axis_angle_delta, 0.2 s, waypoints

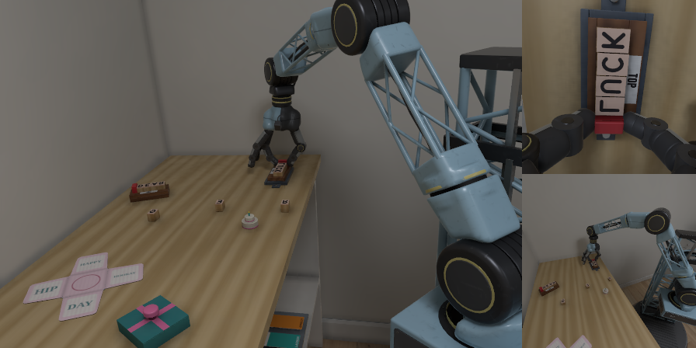R -91 -744 43, 3 -5 -100, 65 -76 6, 22, tips 0 -24 175, 30 94 176, 0 21 177, -30 94 176. Base. Camera 706 290 496, -53 -77 -35, -80 59 -9

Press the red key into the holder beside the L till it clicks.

position: 0.0 0.0 0.0; rotation: 0.67 -0.13 0.73 0.5; gripper: 3.3; thumb: 0.0 -0.7 0.0; index: 0.0 0.6 -0.2; middle: 0.0 0.8 0.0; ring: 0.0 0.6 -0.2
base: 0.0 0.0 0.0
